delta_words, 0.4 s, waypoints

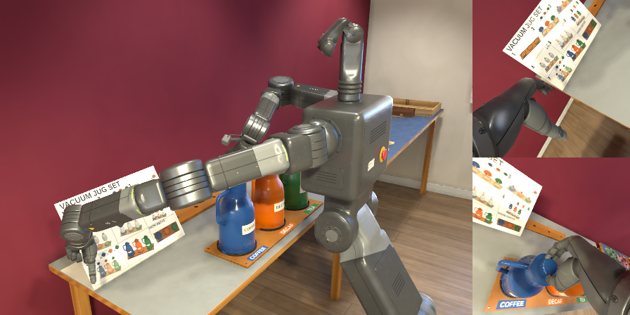R -17 525 1312, -1 100 0, -56 0 83, 26, tips 5 25 123, 25 64 125, 6 69 125, -10 42 56, -22 42 51. L -417 648 956, 0 100 0, 41 0 -91, 92, tips 15 6 125, 23 -101 125, 6 -100 125, -10 -41 66, -21 -39 59. Base. Camera 811, -1 33 94, 100 2 0

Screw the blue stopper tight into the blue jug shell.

R right 1 down 1 away 1 cw 25 tipright 1 close 16t520541482i495479492m500478490r500500500l501499500 L right 0 open 1t500500500i500501501m500500500r500500499l500500500 B500500500
